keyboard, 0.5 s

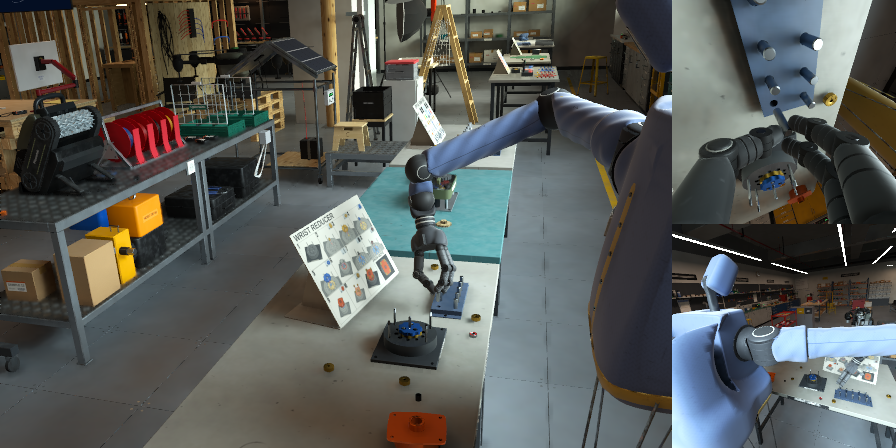R 256 789 1636, 10 85 -52, 84 -35 -41, 0, tips 0 -12 176, 15 14 179, -15 8 177. Base. Camera 871, -2 33 94, 100 5 0

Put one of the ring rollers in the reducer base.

> r14 x1
